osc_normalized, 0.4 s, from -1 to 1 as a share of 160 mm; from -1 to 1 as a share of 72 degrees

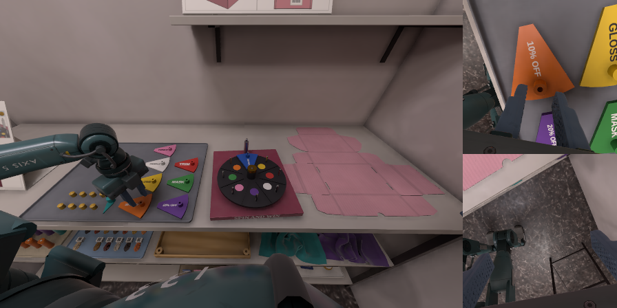R 352 -398 1052, 0 0 -100, 0 -100 0, 110. L 296 370 901, 0 0 -100, 98 -18 0, 30. Base. Head 16 40. Camera 111 23 1301, 74 21 -64, 27 -96 0

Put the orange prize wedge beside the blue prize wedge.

[0.000, 0.000, 0.000, 0.000, 0.000, 0.000, -1.00, 0.000, 0.000, -0.140, 0.000, 0.000, 0.000, 0.46, 0.000, 0.000, 0.000, 0.000, 0.000]
